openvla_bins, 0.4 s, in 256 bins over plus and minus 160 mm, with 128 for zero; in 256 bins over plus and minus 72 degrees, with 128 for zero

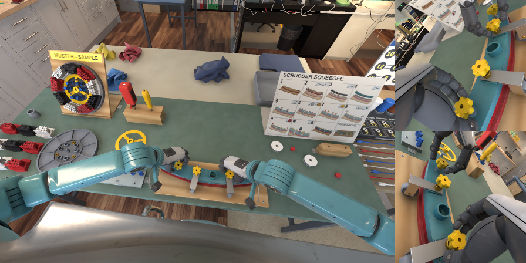R 121 162 610, -1 55 83, -64 -64 42, 36, tips 15 21 124, 24 72 125, 6 72 125. L -74 133 633, 2 57 82, -75 55 -36, 36, tips 16 -21 125, 24 -72 125, 6 -73 125. Base. Camera 682, 0 -58 -82

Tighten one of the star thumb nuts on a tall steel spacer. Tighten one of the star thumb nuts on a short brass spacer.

130 128 128 128 87 70 97 128 128 128 128 128 128 128 128 128 127 128 127 128 87 70 98 128 128 128 128 128 128 128 128 128 128 128 128
